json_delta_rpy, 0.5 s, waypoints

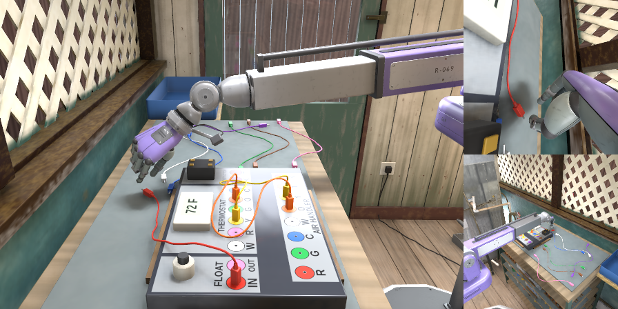R 919 115 69, 39 -32 -87, 64 77 0, 9, tips 15 28 122, 15 68 123, 6 36 87, -9 32 79, -18 32 70. Base. Camera 738 908 467, -2 -92 -40, -100 2 0

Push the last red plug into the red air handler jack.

{"arm": {"position": {"x": -0.2, "y": 2.4, "z": -30.2}, "rotation": {"roll": -6.0, "pitch": -6.9, "yaw": -5.5}, "thumb": {"thumb_x": 0.1, "thumb_y": 0.0, "thumb_z": 0.0}, "index": {"index_x": 0.0, "index_y": 0.1, "index_z": -0.2}, "middle": {"middle_x": 0.0, "middle_y": 0.7, "middle_z": 0.6}, "ring": {"ring_x": 0.0, "ring_y": -0.1, "ring_z": -0.5}, "little": {"little_x": 0.3, "little_y": -0.2, "little_z": 0.3}}, "base": {"forward": -0.1, "left": 0.1, "turn_left": 0.0}}
